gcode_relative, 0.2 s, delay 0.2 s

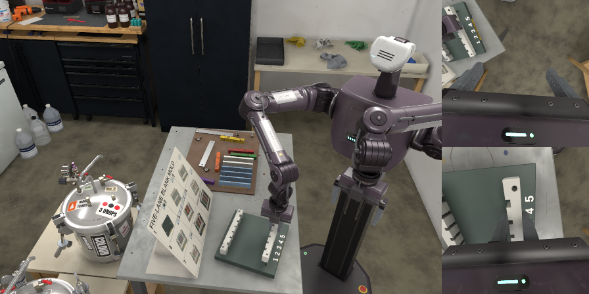R 477 -131 87, -2 -1 -100, -34 94 0, 21. L 512 123 404, 0 0 -100, 0 100 0, 110. Base. Camera 1259 277 1162, -59 -51 -62, -65 76 -1

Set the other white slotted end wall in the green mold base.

T1 G91 G1 X0.4 Y-0.3 Z-4.3 A0.0 B0.0 C0.0 S0.4
